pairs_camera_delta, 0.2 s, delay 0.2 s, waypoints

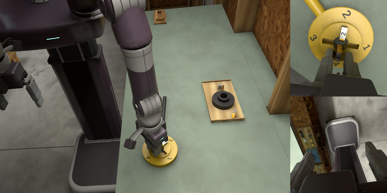R -343 17 700, 11 69 72, -99 8 7, 94. L 29 170 825, 11 69 72, 61 52 -59, 22. Base. Camera 757, -11 -69 -71

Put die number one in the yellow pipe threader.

R: position x=+0 y=+0 z=+0 rotation rx=-0.1 ry=+0.0 rz=-0.1 | L: position x=+102 y=-65 z=+6 rotation rx=-1.1 ry=-5.5 rz=-6.2 grip=+4 | base forward=+0 left=+0 turn_left=+0.0
